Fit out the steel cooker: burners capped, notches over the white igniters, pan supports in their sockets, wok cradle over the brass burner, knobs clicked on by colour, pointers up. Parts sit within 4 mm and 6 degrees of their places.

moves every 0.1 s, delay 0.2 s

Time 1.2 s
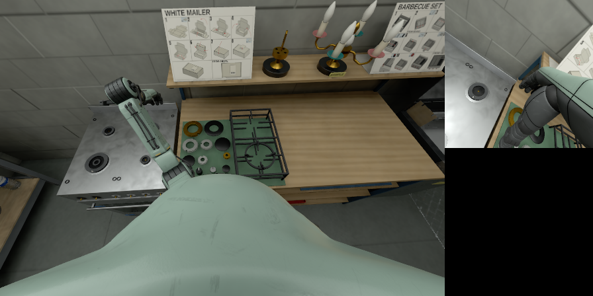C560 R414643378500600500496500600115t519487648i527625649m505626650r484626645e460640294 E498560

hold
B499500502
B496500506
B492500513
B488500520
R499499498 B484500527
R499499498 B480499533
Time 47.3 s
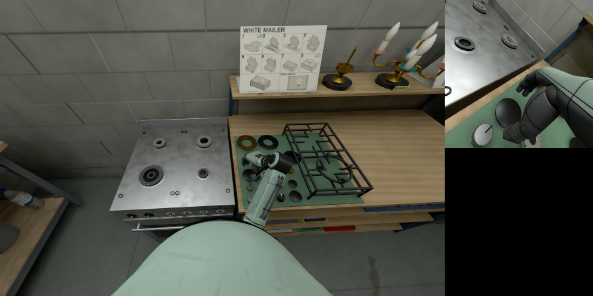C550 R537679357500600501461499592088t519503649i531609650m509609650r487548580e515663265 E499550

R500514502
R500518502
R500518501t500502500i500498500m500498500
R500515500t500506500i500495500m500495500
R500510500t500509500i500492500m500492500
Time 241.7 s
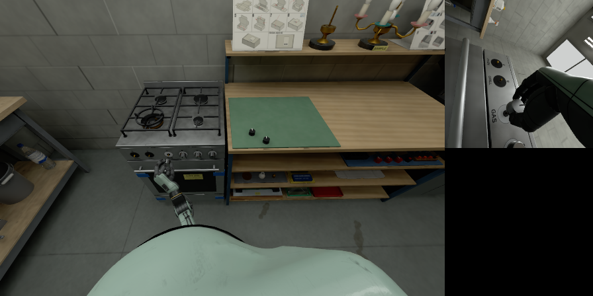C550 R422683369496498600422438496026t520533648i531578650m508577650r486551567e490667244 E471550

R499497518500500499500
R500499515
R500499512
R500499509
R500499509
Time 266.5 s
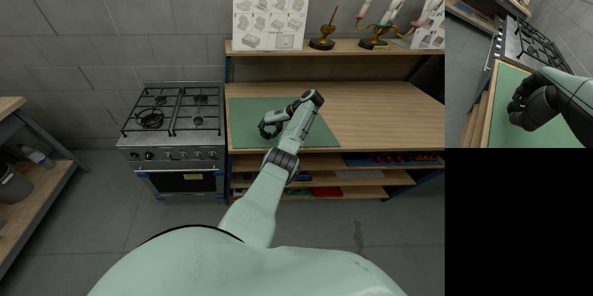C550 R560651396501600504409499541026t520534648i532579650m508579650r486552567e544609315 E471550

R489496495511501500500
R484496494511500500500
R478497493511500499500
R472498493511500500500
R466500492512500500500
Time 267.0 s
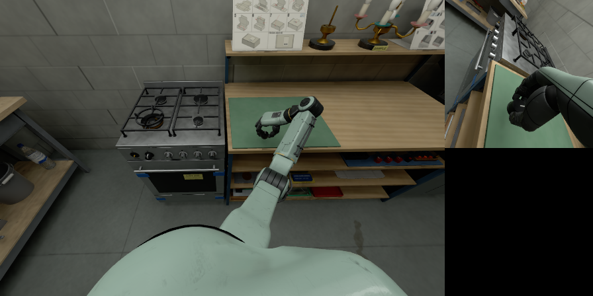C550 R553648394503597524409492542026t520534648i532579650m508579650r486552567e539627306 E471550

R461501491512499500500
R453502490512499501500
R448503490512499501500
R446505490511498501500
R446506490510498501500
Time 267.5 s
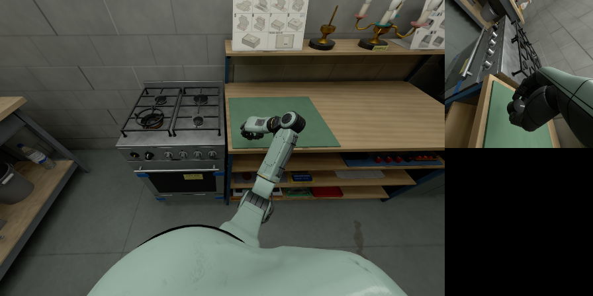C550 R527648389502588548409482537026t520534648i532579650m508579650r486552567e524646292 E471550

R447506490509498502500
R447506490509498502500
R446507489509498502500
R446507489509498502500
R447507489508498502500
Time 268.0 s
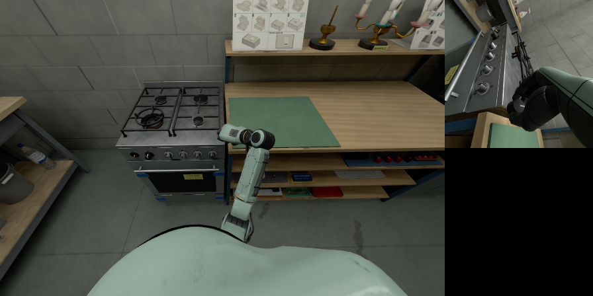C550 R498651384499578562408474531026t520534648i532579650m508579650r486552567e508659277 E471550

R447507489508498502500
R447508489509498502500
R447509488509498502500
R447510488508498501500
R447510489509497501500
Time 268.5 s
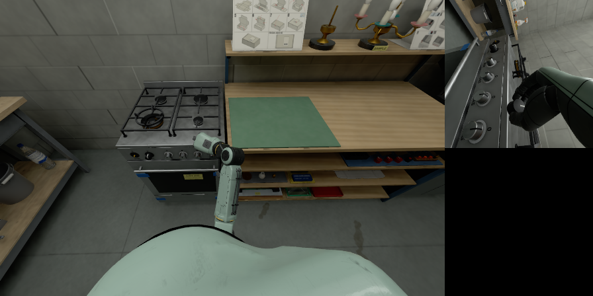C550 R471655379495569572409468524026t520534648i532579650m508579650r486552567e496665260 E471550

R447512490509497501500
R448513490509497501500
R448514491509497501500
R448516491509497501500
R449517492509497501500
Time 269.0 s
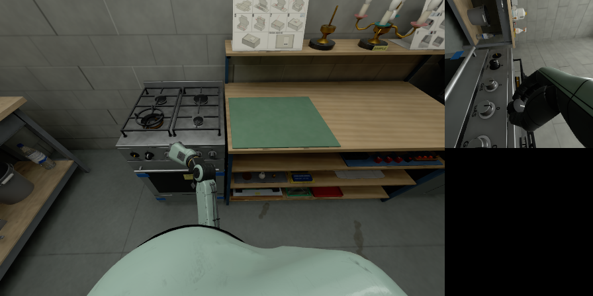C550 R442661374491556582408464515026t520534648i532579650m508579650r486552567e492667246 E471550

R449517492510497501500
R450518493510497501500
R451519493509498500500
R452518493509498501500
R453518494509498501500
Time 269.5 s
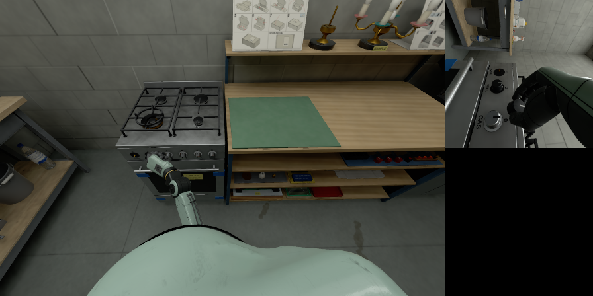C550 R414669369487541590408461505026t520534648i532579650m508579650r486552567e491667244 E471550

R455518495508499501500
R456517495508500501500
R458517495509501501500
R460515496509501501500
R463512497508502501500
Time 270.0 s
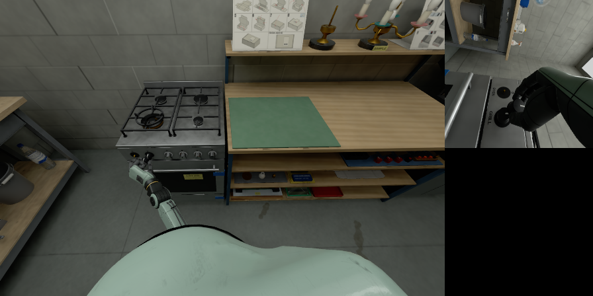C550 R390678366487525596409459498026t520534648i532579650m508579650r486552567e484666249 E471550

R468510498508503501500t500521494
R474509501509503501500
R480508503510503500500
R488505505509503500500
R495503505506503500500
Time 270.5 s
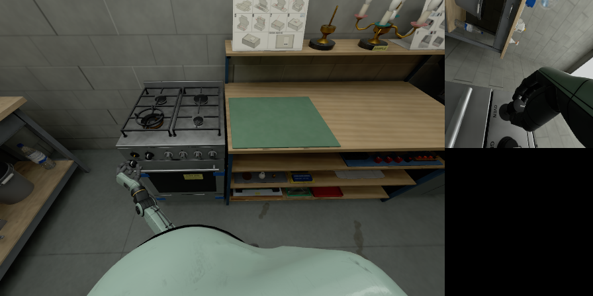C550 R375683367492507599409458496026t519534648i532578650m508579650r486552567e471663258 E471550

hold
R500500501501500499500
hold
R501500500500500500500
R501500501
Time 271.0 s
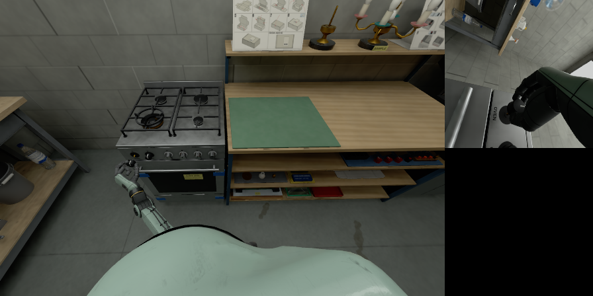C550 R373684368495501600409459496026t519534648i532578650m508579650r486552567e467661260 E471550

R500498508500500501500
R499497516
R499498518t502521494
R500500515
R500500512
R500500509
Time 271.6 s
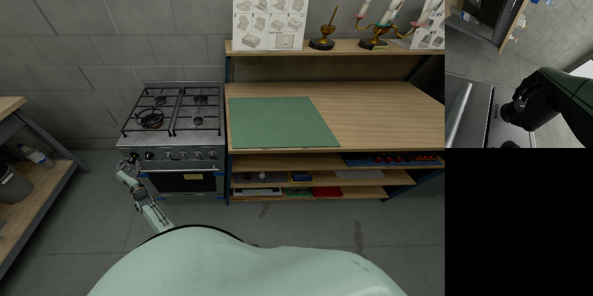C550 R373683375495501600409458496026t519534648i532578650m508579650r486552567e464659265 E471550

R500499508
R500500508
R500500506
hold
hold
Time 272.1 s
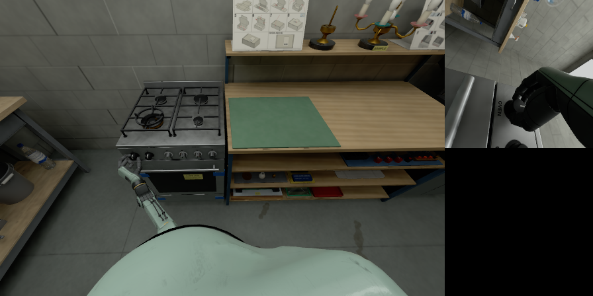C550 R373683379495501600409458496026t519534648i532578650m508578649r486552567e463658268 E471550

R500500506500500501500t503526491i497486496m499488495
R500500510t505538485i496480493m499482492r500499500
R500499513t505540484i497479493
R500499516t505540483
R501499516
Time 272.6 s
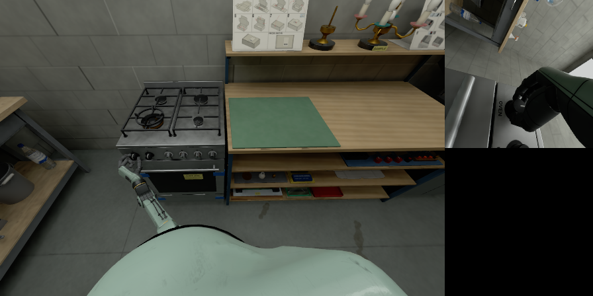C550 R373683380495501600410458495025t519534648i531578650m508578649r487551567e462657270 E471550

hold
hold
hold
R501499508
R501499503
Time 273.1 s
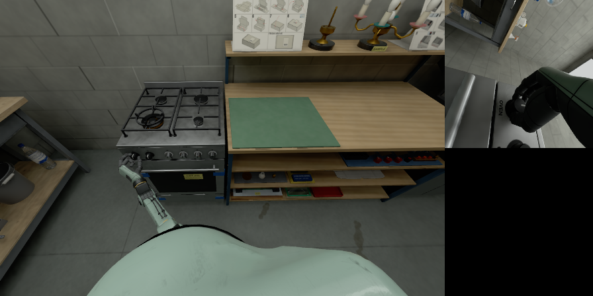C550 R373683381494501600410458495025t518534648i532578650m508579648r486551567e461657271 E471550

R500499499
R500499496
hold
R501500498
R500500497
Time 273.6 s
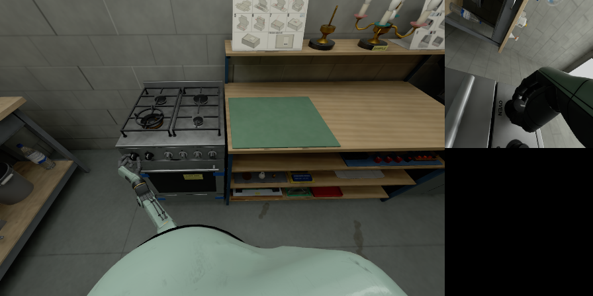C550 R373683378495501600410457496025t519535648i532578650m508579649r486551567e463658268 E471550

R500500498
Rt504530489i497485495m499486494
Rt501511498i499495499m500495499
R500500498t500499500i500501500m500501500
hold
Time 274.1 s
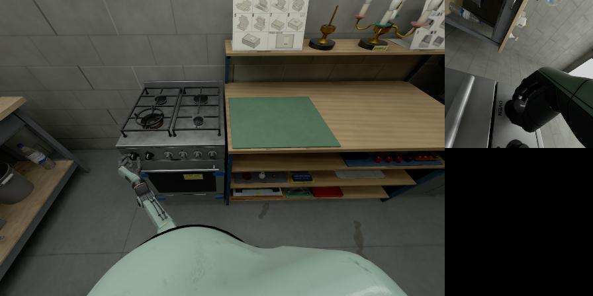C550 R373683379495501600410457496025t519534648i532578650m507579649r486551567e462658268 E471550

Ri500501500m500501500
Rt500500499m500501500
R500500497t500498500i500503500m500503500
R500500488t500493500i499507500m500507500r500499503
R501499477t501492500i499507499m500507500r500497507
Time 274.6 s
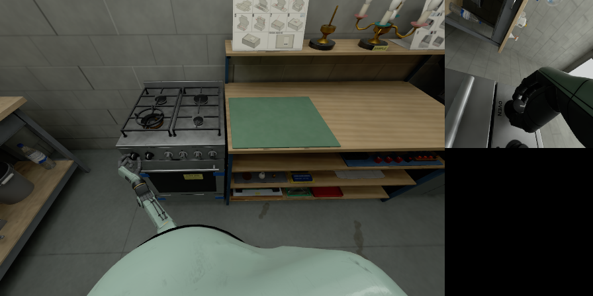C550 R373683378495501600410457496030t519532648i532580650m508581649r486551567e463658268 E471550

R501497470t501495500m500504500r500497508
R500494467i499501500m501500500r500499507
R500489465t500501501r500500505
R501485465
R501484465r500500502
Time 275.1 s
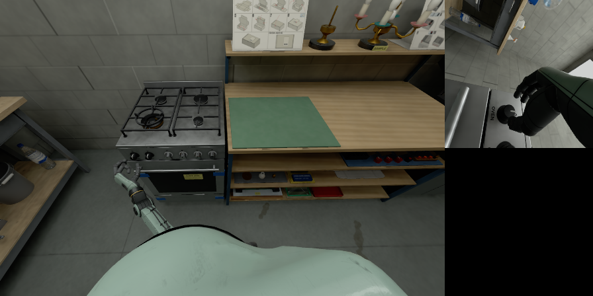C550 R373681364495501600410457496044t519524648i531587650m508587649r487548577e471663256 E471550

R501485467
R500488474
R500492482
R500496490
hold
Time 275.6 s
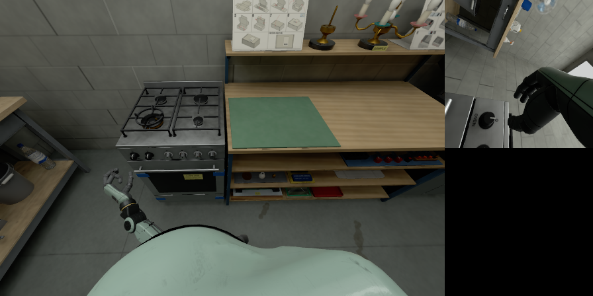C550 R374674347495501600410457496043t519525649i531587650m509587649r487548579e478666247 E471550

hold
hold
hold
hold
hold
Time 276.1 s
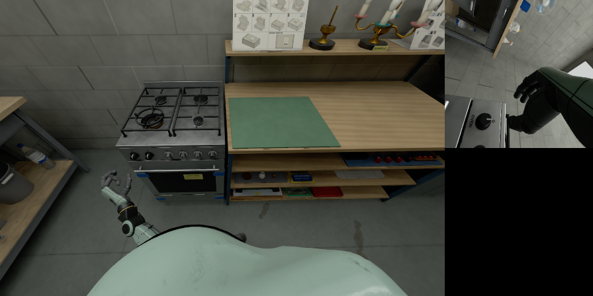C550 R374673346495501600410457496043t519525649i531587650m509587649r487548579e479666247 E471550

hold
hold
hold
hold
hold
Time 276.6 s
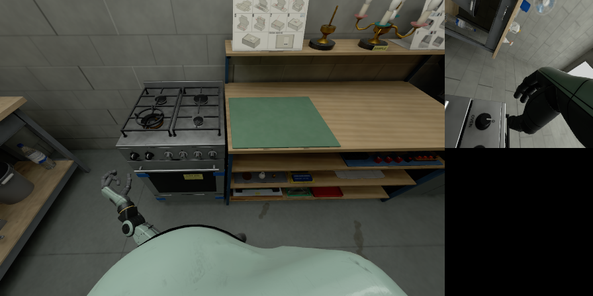C550 R374673346495501600410457496043t519525649i531587650m509587649r487548579e479666247 E471550

done
